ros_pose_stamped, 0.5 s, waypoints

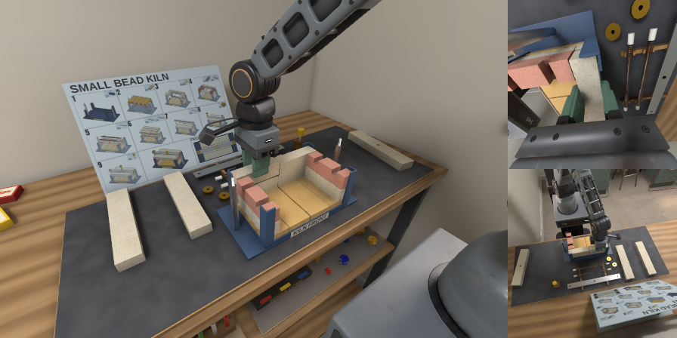R 474 133 119, 0 0 -100, 100 -1 0, 29. Base. Camera 109 361 410, 70 -43 -57, -53 -85 -1
pose: {position: {x: 0.4741, y: 0.1333, z: 0.1195}, orientation: {x: 0.710, y: 0.705, z: 0.001, w: 0.001}}
gripper: {position: 0.0290}
base: {forward: 0.0000, left: 0.0000, turn_left: 0.000}

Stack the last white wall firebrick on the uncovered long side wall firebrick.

pose: {position: {x: 0.4750, y: 0.1333, z: 0.1156}, orientation: {x: 0.710, y: 0.704, z: -0.002, w: -0.002}}
gripper: {position: 0.0390}
